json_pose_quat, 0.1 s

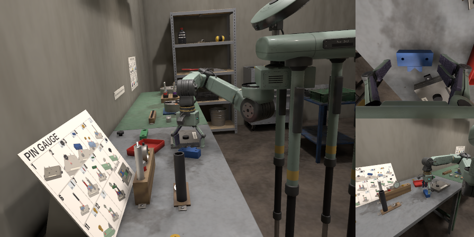R 519 112 51, 0 0 -100, 96 -28 0, 107. Base. Camera 371 1189 446, 17 -95 -25, -99 -16 -7
{"arm": {"position": [0.519, 0.112, 0.051], "rotation": [0.002, 0.799, 0.602, 0.001], "gripper": 0.107}, "base": [0.000, 0.000, 0.000]}

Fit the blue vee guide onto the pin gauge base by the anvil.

{"arm": {"position": [0.520, 0.113, 0.034], "rotation": [-0.003, 0.799, 0.602, 0.002]}}
